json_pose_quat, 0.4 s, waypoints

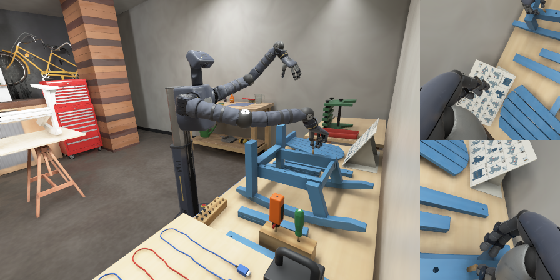R 742 -24 247, 0 0 -100, 72 69 0, 16, tips 15 31 124, 24 63 126, 7 62 125, -10 40 66, -21 40 59. L 588 385 611, 4 30 -95, -76 63 17, 96, tips 15 12 123, 21 -106 124, 4 -106 125, -13 -107 122, -28 -104 102. Base. Camera 601 -1226 664, -36 88 -30, 93 35 -7
{"right": {"position": [0.742, -0.024, 0.247], "rotation": [0.001, -0.392, -0.920, 0.001], "gripper": 0.016, "thumb": [0.015, 0.031, 0.124], "index": [0.024, 0.063, 0.126], "middle": [0.007, 0.062, 0.125], "ring": [-0.010, 0.040, 0.066], "little": [-0.021, 0.040, 0.059]}, "left": {"position": [0.588, 0.385, 0.611], "rotation": [0.081, -0.411, 0.899, 0.130], "gripper": 0.096, "thumb": [0.015, 0.012, 0.123], "index": [0.021, -0.106, 0.124], "middle": [0.004, -0.106, 0.125], "ring": [-0.013, -0.107, 0.122], "little": [-0.028, -0.104, 0.102]}, "base": [0.000, 0.000, 0.000]}

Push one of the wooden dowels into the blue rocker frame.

{"right": {"position": [0.745, -0.021, 0.238], "rotation": [0.000, -0.420, -0.907, 0.000], "middle": [0.006, 0.062, 0.125], "little": [-0.022, 0.040, 0.058]}, "left": {"position": [0.587, 0.384, 0.612]}}
